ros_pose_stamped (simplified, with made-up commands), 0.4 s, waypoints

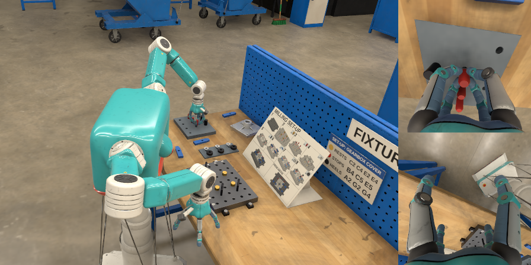R 289 -357 166, -1 0 -100, -17 98 0, 126, tips 0 -73 123, 72 0 123, 0 72 123, -72 0 123. L 240 538 51, 0 0 -100, -17 -99 0, 15, tips 0 14 123, 15 0 123, 0 -15 123, -14 0 123. Base. Camera 287 -1224 1079, -1 85 -53, 100 5 6
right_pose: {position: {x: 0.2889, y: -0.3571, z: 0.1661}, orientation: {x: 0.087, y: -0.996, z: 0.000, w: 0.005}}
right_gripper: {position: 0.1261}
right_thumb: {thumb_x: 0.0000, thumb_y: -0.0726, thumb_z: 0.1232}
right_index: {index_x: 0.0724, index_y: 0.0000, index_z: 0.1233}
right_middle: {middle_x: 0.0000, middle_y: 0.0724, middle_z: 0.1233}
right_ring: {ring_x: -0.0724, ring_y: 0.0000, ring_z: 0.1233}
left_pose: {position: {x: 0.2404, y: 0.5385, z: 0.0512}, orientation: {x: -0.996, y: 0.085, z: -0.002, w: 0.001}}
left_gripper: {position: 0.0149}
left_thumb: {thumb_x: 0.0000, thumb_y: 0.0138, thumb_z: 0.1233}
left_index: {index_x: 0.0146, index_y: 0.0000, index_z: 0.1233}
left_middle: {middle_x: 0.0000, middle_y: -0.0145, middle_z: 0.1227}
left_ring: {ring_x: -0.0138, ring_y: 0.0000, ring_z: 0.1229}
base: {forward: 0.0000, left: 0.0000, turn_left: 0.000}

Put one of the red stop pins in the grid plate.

right_pose: {position: {x: 0.2890, y: -0.3573, z: 0.1660}, orientation: {x: 0.087, y: -0.996, z: 0.000, w: 0.005}}
right_thumb: {thumb_x: 0.0000, thumb_y: -0.0725, thumb_z: 0.1232}
right_index: {index_x: 0.0723, index_y: 0.0000, index_z: 0.1233}
right_middle: {middle_x: 0.0000, middle_y: 0.0723, middle_z: 0.1233}
left_pose: {position: {x: 0.2684, y: 0.4806, z: 0.0909}, orientation: {x: -0.997, y: 0.072, z: -0.003, w: 0.001}}
left_gripper: {position: 0.0002}
left_thumb: {thumb_x: 0.0000, thumb_y: 0.0028, thumb_z: 0.1173}
left_index: {index_x: -0.0014, index_y: 0.0000, index_z: 0.1143}
left_middle: {middle_x: 0.0000, middle_y: 0.0005, middle_z: 0.1147}
left_ring: {ring_x: 0.0012, ring_y: 0.0000, ring_z: 0.1149}
base: {forward: 0.0000, left: 0.0001, turn_left: 0.000}
